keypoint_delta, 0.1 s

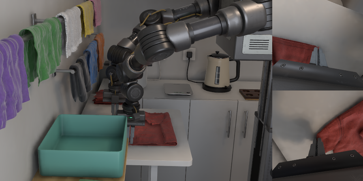R -89 620 1585, -4 100 0, 100 4 1, 3. L -17 629 1344, -3 100 0, -100 -3 -1, 4. Base. Camera 645, 0 30 95, 100 -1 0

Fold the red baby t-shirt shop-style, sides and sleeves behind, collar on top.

R521470501478496500487501500 L510490501490497499481500499
